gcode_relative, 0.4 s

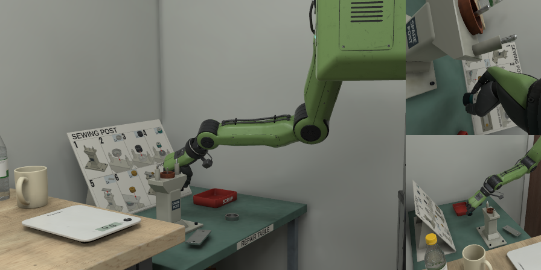R 526 -457 884, 7 -56 -83, 100 9 2, 15, tips 15 26 124, 16 68 125, 7 45 62, -10 43 56. Base. Camera 161 1093 1265, 18 -97 -14, -98 -18 -2

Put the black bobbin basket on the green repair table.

G91 G1 X-7.6 Y-2.8 Z-61.2 A-0.1 B0.2 C2.8 S0.2
